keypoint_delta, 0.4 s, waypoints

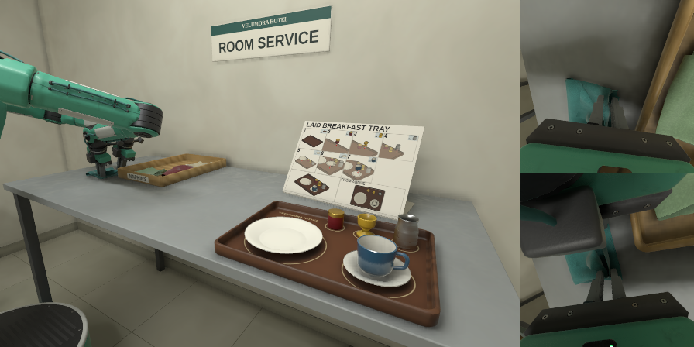R -724 311 1196, -23 91 35, 77 39 -50, 14. L -677 313 1276, -36 92 16, 78 39 -50, 14. Base. Camera 335, 0 25 97, 100 0 0

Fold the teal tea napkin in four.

R498469499505504495506502495 L502469503507502497506504497 B500500500
